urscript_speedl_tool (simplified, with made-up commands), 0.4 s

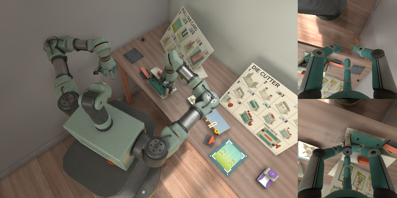R 108 981 650, 0 100 0, -40 0 91, 27, tips 0 -21 146, 19 11 146, -19 10 146. L -242 910 679, 0 100 0, -100 0 5, 38, tips 0 27 147, 23 -13 147, -24 -14 146. Base. Camera 1110, -1 87 49, 100 1 0

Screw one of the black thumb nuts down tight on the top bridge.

right: speedl(in_tool([0.001, 0.000, -0.001, 0.01, 0.00, -2.07]), a=5)
right: rq_move(194)
right: set_thumb([0.000, -0.004, 0.000])
right: set_index([0.003, 0.002, 0.000])
right: set_middle([-0.003, 0.002, 0.000])
left: speedl(in_tool([0.000, 0.000, 0.000, 0.00, 0.00, 0.00]), a=5)
left: rq_move(186)
left: set_thumb([0.000, 0.000, 0.000])
left: set_index([0.000, 0.000, 0.000])
left: set_middle([0.000, 0.000, 0.000])
set_base([0.000, 0.000, 0.000])
